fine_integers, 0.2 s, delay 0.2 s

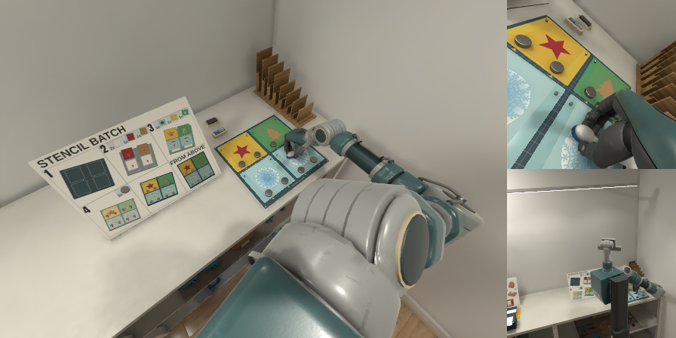R 308 -534 23, 0 -1 -100, 98 -19 0, 15, tips 16 28 125, 24 59 126, 5 57 125, -10 43 56, -22 42 51. Base. Head -49 57. Camera 96 -59 672, 36 -41 -84, -76 -66 0
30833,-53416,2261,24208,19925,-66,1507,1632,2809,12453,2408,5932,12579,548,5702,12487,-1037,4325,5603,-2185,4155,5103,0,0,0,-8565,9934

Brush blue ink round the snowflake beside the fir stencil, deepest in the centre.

27667,-52042,2142,24206,19922,-33,0,1982,5022,11750,2052,4165,11894,530,5397,12296,-1051,4354,5584,-2127,4109,5193,-2,22,-1,-8570,9934
